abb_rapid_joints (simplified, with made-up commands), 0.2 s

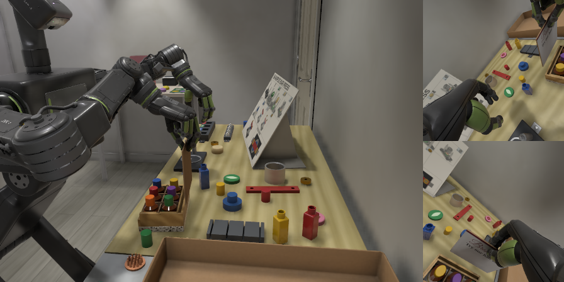R joints 91 25 -74 123 -125 97 -103, 436 -10 1028, 13 2 -99, 96 23 13, 0, tips 15 40 124, 23 52 126, 6 53 125, -10 42 56, -22 42 51. L joints 112 82 -91 135 83 -75 42, 379 270 1024, 0 1 -100, -97 24 0, 32, tips 15 -23 125, 24 -70 126, 6 -70 125, -10 -41 66, -21 -39 60. Torso joints 369. Base. Camera 711 -730 1306, -26 91 -33, 96 27 -3
T_ROB_R: MoveAbsJ [90.8,25.1,-73.7,122.7,-125.3,97.2,-103.2], v10, fine, tool0;
T_ROB_R: g_MoveTo 0.0;
T_ROB_R: Set_thumb [15.0,39.6,124.2];
T_ROB_R: Set_index [23.4,52.2,126.0];
T_ROB_R: Set_middle [5.8,52.7,125.0];
T_ROB_R: Set_ring [-10.5,42.2,56.0];
T_ROB_R: Set_little [-22.1,41.5,50.7];
T_ROB_L: MoveAbsJ [112.1,81.5,-90.8,134.8,82.9,-74.6,41.6], v10, fine, tool0;
T_ROB_L: g_MoveTo 31.5;
T_ROB_L: Set_thumb [15.0,-23.4,124.5];
T_ROB_L: Set_index [24.0,-70.3,125.7];
T_ROB_L: Set_middle [6.2,-69.6,124.9];
T_ROB_L: Set_ring [-9.9,-40.5,65.7];
T_ROB_L: Set_little [-21.1,-38.7,59.7];
Set_torso [369.1];
Set_base [0.0,0.0,0.0];

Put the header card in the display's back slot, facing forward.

T_ROB_R: MoveAbsJ [89.9,24.1,-74.7,125.9,-126.0,98.6,-100.0], v150, fine, tool0;
T_ROB_R: Set_thumb [17.2,55.8,117.9];
T_ROB_R: Set_index [21.1,42.4,122.2];
T_ROB_R: Set_middle [5.4,45.5,121.2];
T_ROB_R: Set_ring [-10.7,42.4,55.9];
T_ROB_R: Set_little [-21.6,41.6,51.0];
T_ROB_L: MoveAbsJ [112.1,81.4,-90.8,134.7,82.9,-74.6,41.6], v10, fine, tool0;
T_ROB_L: g_MoveTo 31.8;
T_ROB_L: Set_thumb [15.1,-23.2,124.5];
T_ROB_L: Set_index [24.0,-71.0,125.7];
T_ROB_L: Set_middle [6.2,-70.1,124.9];
T_ROB_L: Set_ring [-9.9,-40.6,65.7];
T_ROB_L: Set_little [-20.9,-38.6,59.8];
